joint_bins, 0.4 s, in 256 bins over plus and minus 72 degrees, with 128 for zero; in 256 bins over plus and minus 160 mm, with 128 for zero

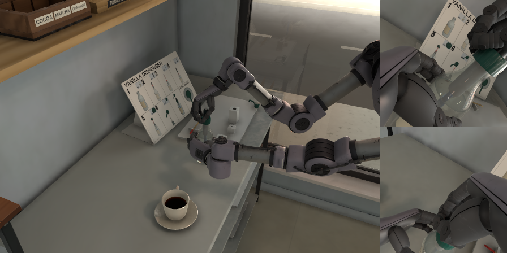R joints 42 -6 91 6 -96 21, 653 -176 987, -1 37 -93, 99 -14 -6, 0, tips 24 49 117, 21 55 123, 5 64 124, -12 63 121, -31 60 109. L joints 51 -20 34 65 -52 -4, 647 -188 895, -28 -92 -26, -96 29 0, 57, tips 15 -10 124, 24 -80 125, 5 -82 125, -14 -83 122, -34 -77 109. Torso joints 400. Base. Camera 694 895 1694, 1 -82 -57, -100 -1 0

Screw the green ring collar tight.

129 130 127 133 127 124 32 129 115 132 128 132 129 128 135 130 128 134 129 127 131 128 128 128 128 128 128 128 110 128 128 128 128 127 129 128 127 129 128 128 128 128 128 128 128 128 128 128
